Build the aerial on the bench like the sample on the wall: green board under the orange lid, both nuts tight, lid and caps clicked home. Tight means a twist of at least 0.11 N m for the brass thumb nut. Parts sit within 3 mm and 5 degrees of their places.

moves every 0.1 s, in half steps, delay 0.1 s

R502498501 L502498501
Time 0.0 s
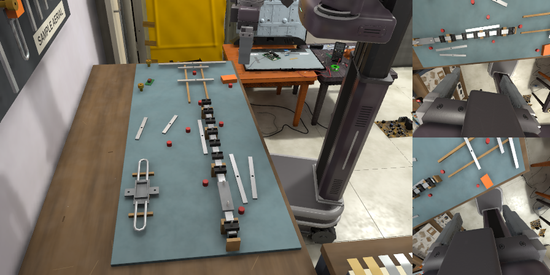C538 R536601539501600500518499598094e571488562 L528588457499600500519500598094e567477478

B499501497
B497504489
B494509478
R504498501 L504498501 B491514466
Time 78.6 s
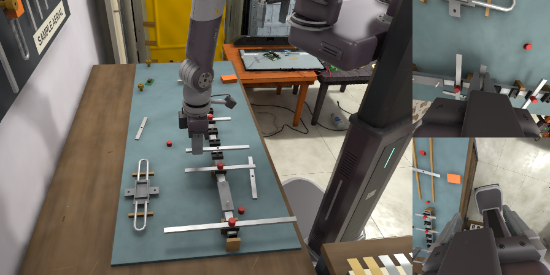C538 R564601548501600500585499553094e603488538 L496642420500600500490500600010e515519432

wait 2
L501502502
L501506502
L501510502
L502512499
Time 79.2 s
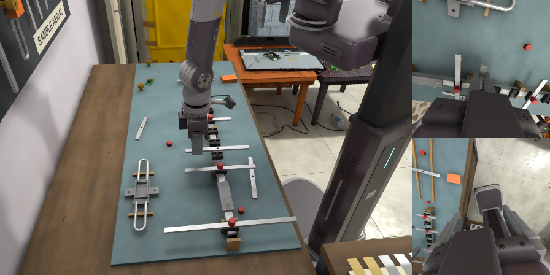C538 R564601548501600500585499553094e603488538 L496643420500600500490500600010e515520432

L502516499
L503516501
L501514502
L501510502
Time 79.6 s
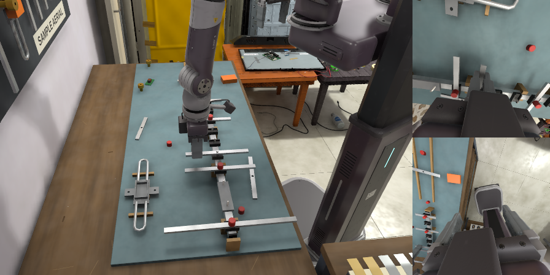C538 R564601548501600500585499553094e603488538 L496646420500600500490500600010e514523432

hold
hold
L503498501500498500512
hold
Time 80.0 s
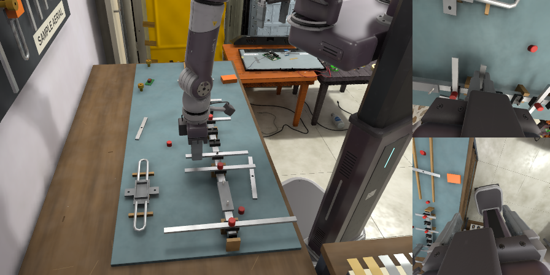C538 R564601548501600500585499553094e603488538 L496648420500600500491500600010e514524431

hold
L502492499
L504474498
L507458492499500503507
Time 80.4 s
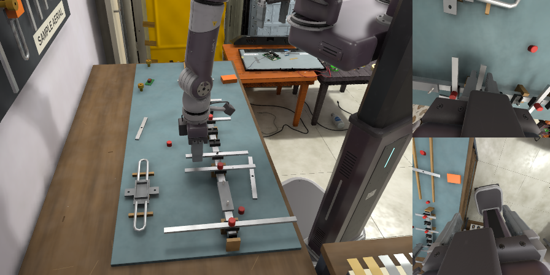C538 R564601548501600500585499553094e603488538 L496648420500600500490500599022e514524431

L523460472
L540474449500500500500
L559488425
L571494405
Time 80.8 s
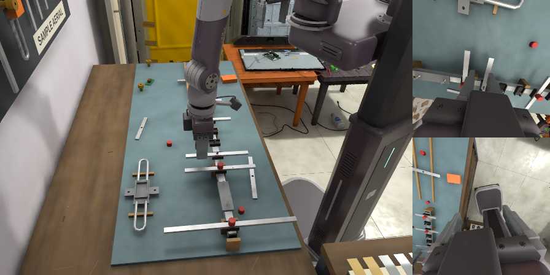C538 R564601548501600500585499553094e603488538 L500641415499600500490500599029e519518428

L580500395
L582506395
L574522405
L561536424
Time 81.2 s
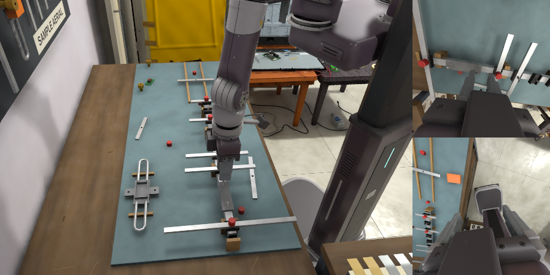C538 R564601548501600500585499553094e603488538 L515641394499600500490499599029e532519414

L541548450
L522548474
L509534491
hold
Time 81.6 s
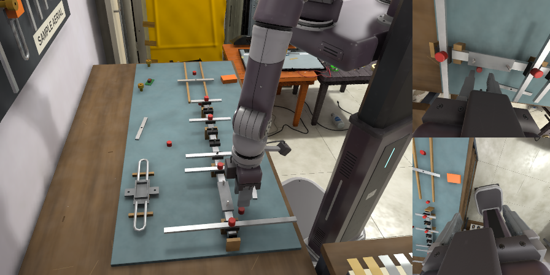C538 R564601548501600500585499553094e603488538 L524650382500600501490499599029e539529407

hold
L503498501
L503500501500502500500
hold
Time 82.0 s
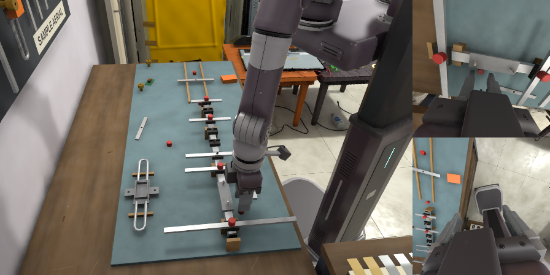C538 R564601548501600500585499553094e603488538 L524651382500600500490500599029e539531406

hold
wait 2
L499496503
hold
hold
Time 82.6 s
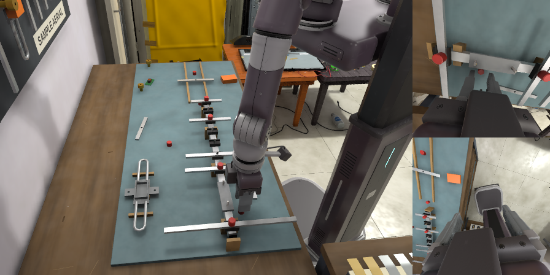C538 R564601548501600500585499553094e603488538 L524651382500600500491500600029e539531406

hold
L501514502
L500528500
L500534500
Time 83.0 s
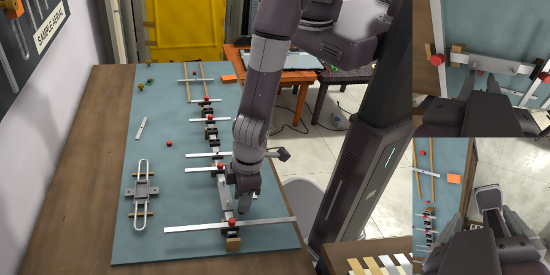C538 R564601548501600500585499553094e603488538 L524653382500600500491500600029e539532406

L501528502
L501518502
L501506502498500501470
hold
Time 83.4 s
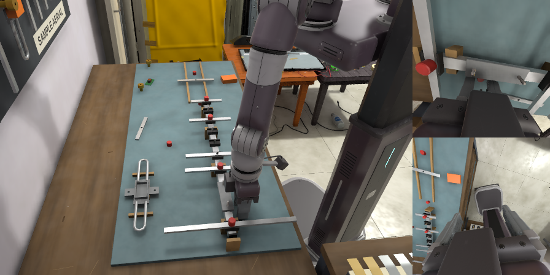C538 R564601548501600500585499553094e603488538 L524659381500600500491500600029e538538405

L501498502
hold
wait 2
L503494501
L501476502
